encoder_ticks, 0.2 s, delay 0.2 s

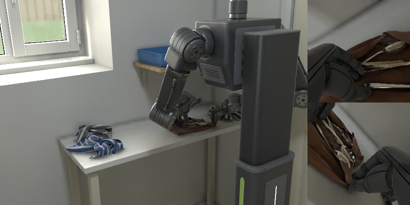R joints -19 33 -28 117 -26 -48 56, 380 -198 818, 25 -6 -97, 97 0 25, 0, tips 12 33 106, 20 39 105, 6 42 107, -9 36 47, -18 35 43. L joints 22 8 -60 86 -4 -63 71, 463 -66 815, -1 -25 -97, -100 -3 2, 22, tips 13 -22 105, 18 -56 105, 3 -57 105, -10 -57 102, -24 -59 92. Torso joints 823. Base. Camera -828 902 1420, 82 -50 -29, -53 -85 -3
1829,2424,1729,3382,1757,1496,2680,0,12,33,106,20,39,105,6,42,107,-9,36,47,-18,35,43,2304,2139,1370,3032,2007,1328,2853,22,13,-22,105,18,-56,105,3,-57,105,-10,-57,102,-24,-59,92,823,0,0,2048

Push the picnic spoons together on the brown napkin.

1798,2425,1749,3389,1725,1507,2702,0,16,62,93,16,28,100,3,27,99,-9,36,46,-18,35,43,2303,2139,1369,3027,2010,1333,2853,21,12,-22,104,18,-56,105,4,-57,105,-10,-58,103,-23,-58,92,823,0,0,2048
